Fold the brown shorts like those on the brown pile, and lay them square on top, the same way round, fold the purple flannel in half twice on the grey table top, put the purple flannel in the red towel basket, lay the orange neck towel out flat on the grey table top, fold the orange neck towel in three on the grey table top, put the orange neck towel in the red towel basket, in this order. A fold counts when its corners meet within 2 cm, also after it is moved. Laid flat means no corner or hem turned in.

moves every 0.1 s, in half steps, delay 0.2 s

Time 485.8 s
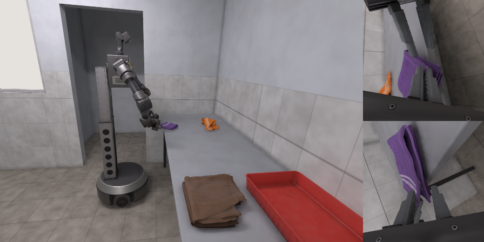C518 R457653671541546578478589459028e433574575 L455652680571547448462588528004e397582767

R510508518
R509506516
R507504513
R504502507
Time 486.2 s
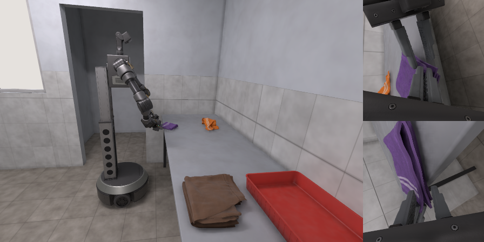C518 R459655675541546578478589459028e433576580 L454653680571547448462588528004e397582766

R501500506
hold
hold
hold
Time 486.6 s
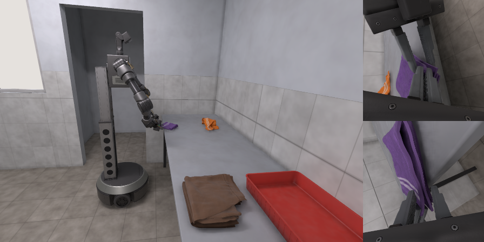C518 R459656677541546578478589459028e433576581 L454653680571547448462588528004e397582766

R500500500498500500491
R500500502500500500482
hold
R500502502500500500480
R502502502
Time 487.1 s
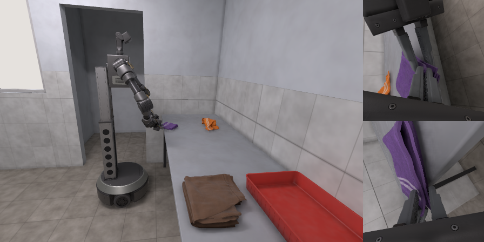C518 R460656677541547578478589459013e434576582 L454653680571547448462588528004e397582766

L498498500
hold
hold
hold
L500496500500500500505
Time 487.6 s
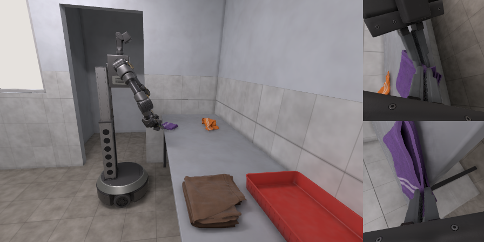C518 R460656677541546578478589459005e434576582 L454653680571547448462588528004e397582766

L502494500500500500510
L502492500
L502494500
hold
hold
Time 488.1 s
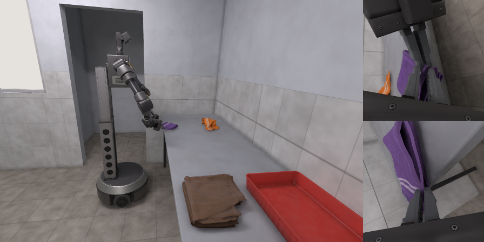C518 R460656677541547578478588459005e434576582 L455652680571547448462588528014e397582766

hold
L498498500
L495498503
L489498508
L486498511
L482498514
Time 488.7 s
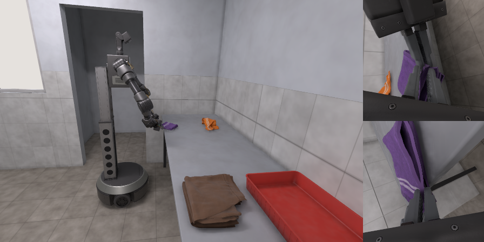C518 R460656677541547578478588459005e434576582 L454652680571547448462588528014e397582767

L479498517
R500496502 L475500515
R500492502 L475502515
R500490502 L476504511e489502506
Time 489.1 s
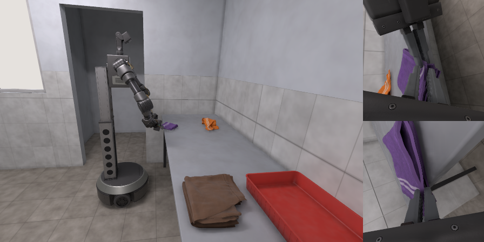C518 R460656677541547578478588459005e434576582 L451651682571547448462588528014e395582769

R502490502 L479504508500496498508e488506500
L484502503499484496500
R503496504 L486504503499474496515
R503496505 L488504502497468496500
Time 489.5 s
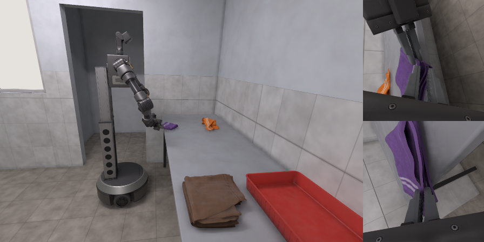C518 R460654678541547578478588459005e434575582 L447652684572547448462588528014e393582771

R503494505 L491504504497466495507
R504496507 L492504500497466495500
R506498507 L494506499499466494500
R506500507 L495506497499468496500
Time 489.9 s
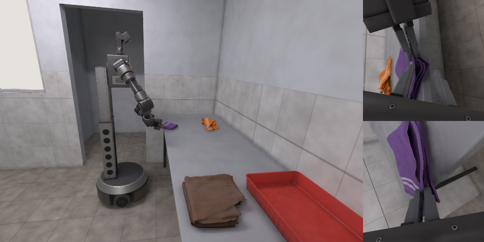C518 R461654678541547578478588459005e435575582 L444652685581544462460590519035e385589764

R505500505 L497506496499472496507
R503500505 L497504496500480498500
L500502498500486498500
R503500504
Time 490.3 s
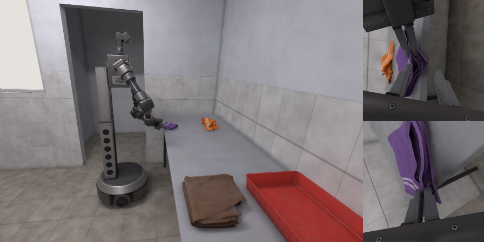C518 R461653680541547578478588459005e435575583 L443653684589541480460591510042e377595752

hold
hold
hold
L500500500
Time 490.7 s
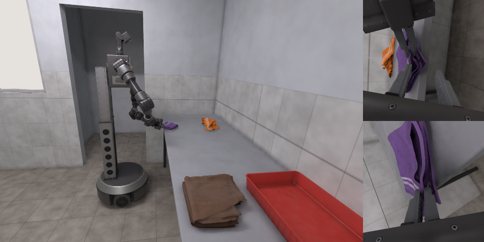C518 R462653680541547578478588459005e436575583 L443654684590541485460591507042e375596748

L500502502500500500512
L505506503
L509508506500500500522
L518506507e514494499
L524504505e518494500
L534502505e523492502
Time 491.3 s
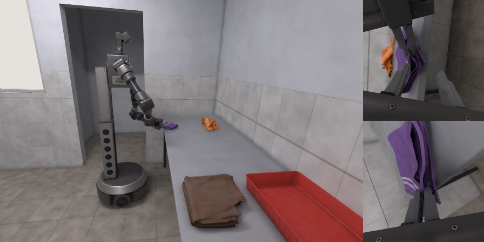C518 R462653680541547578478588459005e436575583 L444655685590540485460591507058e375596748

L542500506
L548500507
L548500507
L538500505
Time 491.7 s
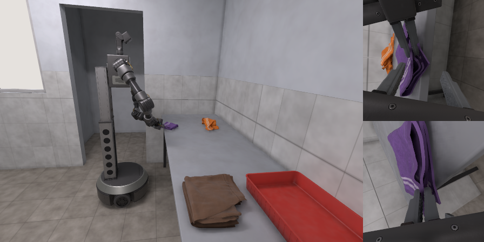C518 R462653680541547578478588459005e435575583 L450655686590540485460591507064e379594748

L526498505
L513498502
hold
hold
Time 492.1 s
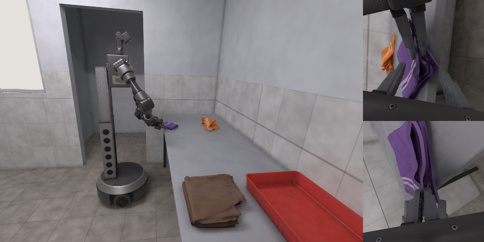C518 R462653680541547578478588459005e435575583 L458655687590541485460591507064e383593748

hold
L500500500500500500491
hold
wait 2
L498500500500500500490
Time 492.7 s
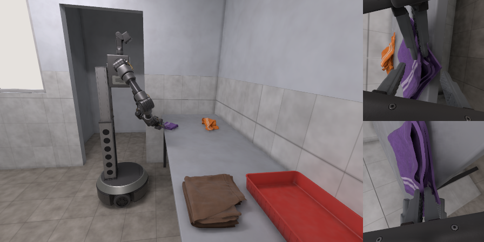C518 R462653680541547578478588459005e435575583 L458655687590541485460591507058e383593748

hold
hold
L500500500
L500500500500500500491
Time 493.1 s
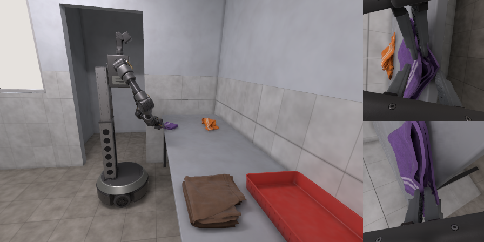C518 R462653680541547578478588459005e435575583 L458655687590541485460591507045e383593748

hold
hold
hold
L500500500500500500491
hold
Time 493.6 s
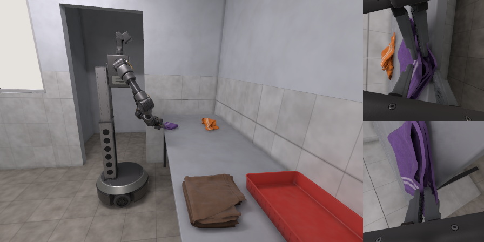C518 R462653680541547578478588459005e435575583 L458655687590541485460591507036e383593748

hold
hold
L500500500500500500491
hold
hold
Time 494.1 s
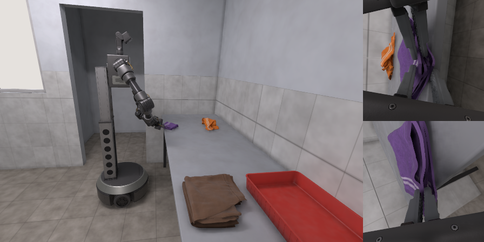C518 R462653680541547578478588459005e435575583 L458655687590541485460591507021e383593748

hold
L500500500500500500491
hold
hold
hold
